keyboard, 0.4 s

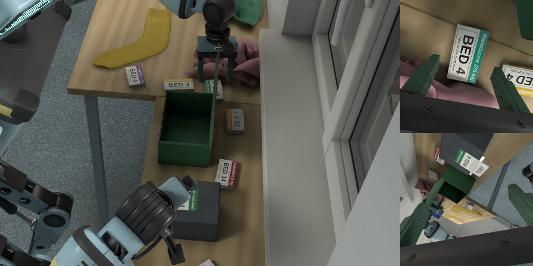R -11 834 624, 14 73 67, -74 53 -42, 110. L 106 1021 1218, 2 98 -18, -100 0 -8, 72. Base. Camera 1070, 4 72 69, 100 -6 0

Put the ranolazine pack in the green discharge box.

L> d2 f30 s8 e1
